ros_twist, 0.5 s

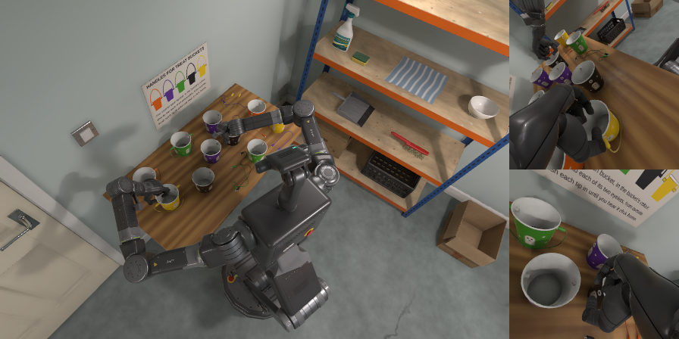R 570 -101 937, 1 5 -100, 99 -13 0, 12, tips 18 28 106, 18 66 108, 6 44 74, -10 40 66, -22 39 59. L 432 325 962, -6 -1 -100, -4 100 0, 12, tips 17 -28 107, 18 -66 107, 6 -43 74, -10 -40 66, -21 -38 59. Base. Camera -212 381 2143, 38 -36 -85, -60 -80 7

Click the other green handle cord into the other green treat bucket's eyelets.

right_twist: {linear: {x: -0.007, y: 0.001, z: 0.004}, angular: {x: 0.00, y: -0.01, z: 0.00}}
right_gripper: {position: 0.012}
right_thumb: {thumb_x: 0.000, thumb_y: 0.000, thumb_z: 0.000}
right_index: {index_x: 0.000, index_y: 0.000, index_z: 0.000}
right_middle: {middle_x: 0.000, middle_y: 0.000, middle_z: 0.000}
right_ring: {ring_x: 0.000, ring_y: 0.000, ring_z: 0.000}
right_little: {little_x: 0.000, little_y: 0.000, little_z: 0.000}
left_twist: {linear: {x: -0.007, y: 0.000, z: 0.003}, angular: {x: 0.00, y: -0.01, z: 0.00}}
left_gripper: {position: 0.012}
left_thumb: {thumb_x: 0.000, thumb_y: 0.000, thumb_z: 0.000}
left_index: {index_x: 0.000, index_y: 0.000, index_z: 0.000}
left_middle: {middle_x: 0.000, middle_y: 0.000, middle_z: 0.000}
left_ring: {ring_x: 0.000, ring_y: 0.000, ring_z: 0.000}
left_little: {little_x: 0.000, little_y: 0.000, little_z: 0.000}
cmd_vel: {linear: {x: -0.205, y: 0.008}, angular: {z: -0.005}}
